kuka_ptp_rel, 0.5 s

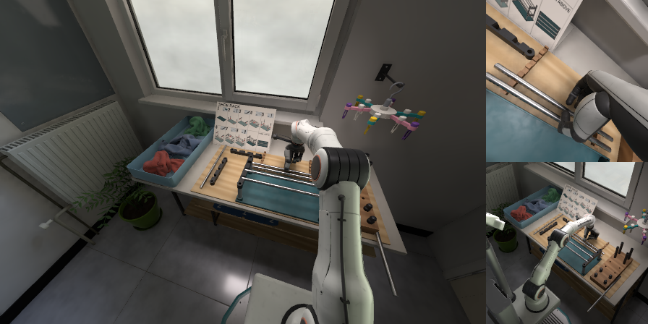R joints -10 46 68 -19 59 -5, 757 136 42, -36 0 -93, 93 1 -36, 6, tips 25 47 155, 25 87 157, 9 62 105, -14 58 93, -30 55 85. Torso joints 458. Base. Camera 22 181 731, 70 21 -68, 29 -96 0

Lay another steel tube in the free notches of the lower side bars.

PTP_REL {A1 0.13, A2 1.25, A3 1.61, A4 0.68, A5 -3.35, A6 1.67}
GRIP(5.9)
